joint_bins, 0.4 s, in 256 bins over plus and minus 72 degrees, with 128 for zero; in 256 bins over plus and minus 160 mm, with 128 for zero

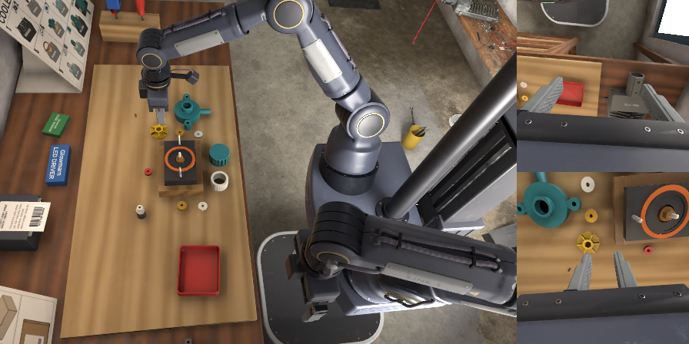R joints 0 41 -14 74 -12 63 -5, 560 -309 142, 0 0 -100, -1 100 0, 31. L joints -27 -9 -8 115 -21 81 23, 296 217 299, 0 0 -100, 0 100 0, 110. Torso joints 515. Base. Camera 491 411 1013, -17 -51 -84, -99 12 12

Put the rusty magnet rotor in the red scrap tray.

108 118 125 145 127 127 145 71 128 128 128 127 128 129 128 255 127 128 128 128
